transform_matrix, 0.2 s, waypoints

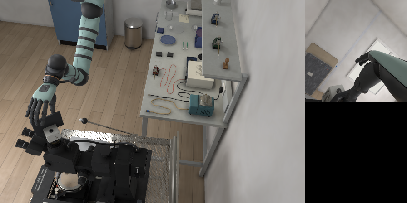R 673 -60 649, 51 -6 -86, 85 -9 52, 96, tips 14 -13 122, 26 106 124, 5 106 125, -16 106 122, -39 100 104. Base. Camera 1340 358 1548, -67 1 -75, -6 100 6
matrix: 0.110 0.851 0.513 0.673 0.994 -0.090 -0.063 -0.060 -0.007 0.517 -0.856 0.649; gripper: 0.096; thumb: 0.014 -0.013 0.122; index: 0.026 0.106 0.124; middle: 0.005 0.106 0.125; ring: -0.016 0.106 0.122; little: -0.039 0.100 0.104
base: 0.000 0.000 0.000

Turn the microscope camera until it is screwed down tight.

matrix: 0.071 0.856 0.512 0.686 0.998 -0.061 -0.036 -0.024 0.000 0.513 -0.858 0.649; thumb: 0.015 -0.013 0.122; ring: -0.017 0.106 0.122; little: -0.039 0.102 0.104
